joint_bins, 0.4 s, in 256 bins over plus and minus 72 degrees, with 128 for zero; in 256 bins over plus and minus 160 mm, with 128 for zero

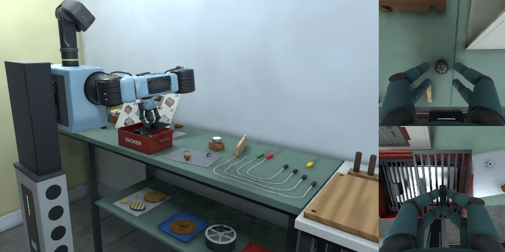R joints 95 25 -95 110 -94 86 -7, 413 -30 126, 12 -2 -99, 5 -100 3, 5, tips 18 -9 130, 19 13 131, -19 5 130, -19 -4 130. L joints 101 75 -116 86 -86 74 -78, 463 475 52, 0 0 -100, 5 -100 0, 41, tips 19 29 131, 19 -29 131, -19 -29 131, -19 29 131. Torso joints 710. Base. Camera -507 -1123 502, 71 65 -26, 67 -74 1

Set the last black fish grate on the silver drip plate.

127 128 126 129 125 127 130 0 128 128 128 128 128 128 128 128 128 128 128 128 128 128 128 128 128 128 128 95 128 128 128 128 128 128 128 128 128 128 128 128 128 128 128 128
